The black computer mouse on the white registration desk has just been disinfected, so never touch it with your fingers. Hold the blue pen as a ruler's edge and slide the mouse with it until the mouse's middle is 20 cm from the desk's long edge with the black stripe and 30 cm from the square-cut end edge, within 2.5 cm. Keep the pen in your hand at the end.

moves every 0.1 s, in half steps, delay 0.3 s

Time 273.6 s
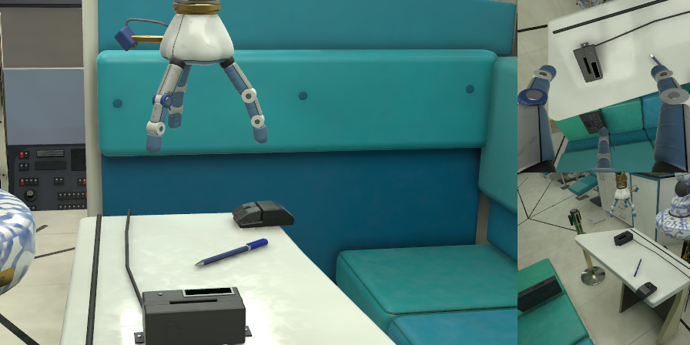C515 R481557520500600500557500582142t500418647i571541647m429541647e405467525

hold
R501508512500492500500t500506500i495497500m505497500
R502520529500482500500t500512500i490494500m510494500
R501530543500472500500t500511500i490494500m510494500
R501538550500466500500t500509499i491495499m509495499
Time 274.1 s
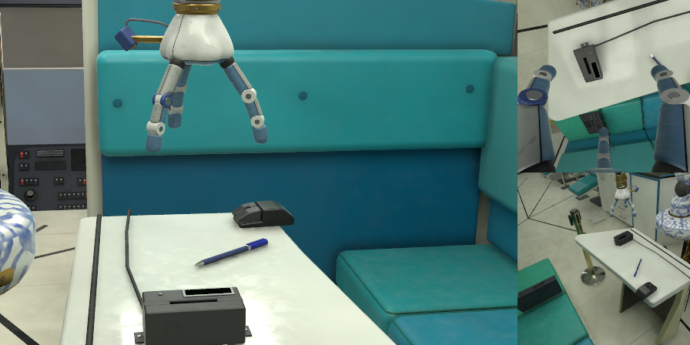C515 R481557521500600500555500583142t500419647i570540647m430540647e405467525

R502540554500464500500t500506500i491495500m509495500
R502540554500464500500t500505500i490495500m510495500
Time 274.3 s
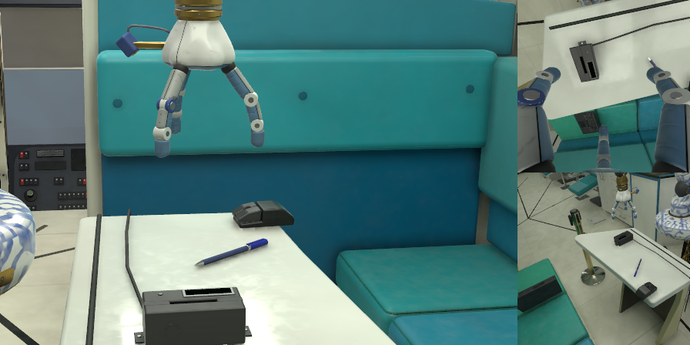C515 R482560525500600500547500588127t500429647i562536647m438536647e406467526

R500540556500464500500t500506500i490494500m510494500
R500540556500464500500t500507500i490494500m510494500
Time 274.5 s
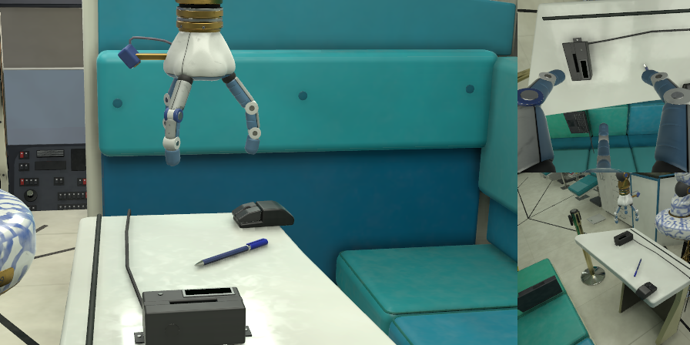C515 R482565531500600500535500594117t500433647i557533647m443533647e408468527

R503540556502464499500t500508500i490494500m510494500
R503540556502464499500t500508500i490494500m510494500
